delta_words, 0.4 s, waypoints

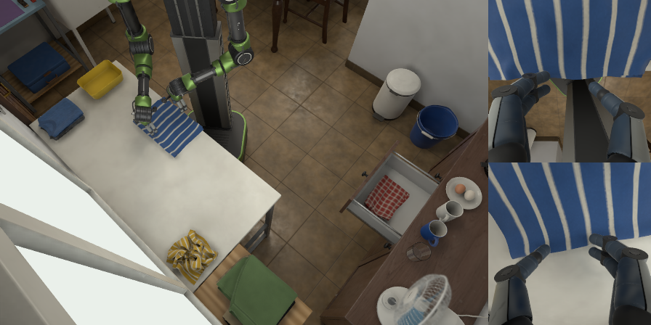R -557 1522 918, 3 100 3, 66 1 -75, 58, tips 0 -39 145, 12 37 146, -12 37 146. L -411 1521 1056, -2 100 -4, -66 2 75, 58, tips 0 38 145, 12 -37 146, -12 -37 146. Base. Camera 1827, -3 91 42, 100 3 0

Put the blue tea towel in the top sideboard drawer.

R right 0 open 1t500500500i500500500m500500500 L right 1 up 1 open 1t500500500i500500500m500500500 B507488557
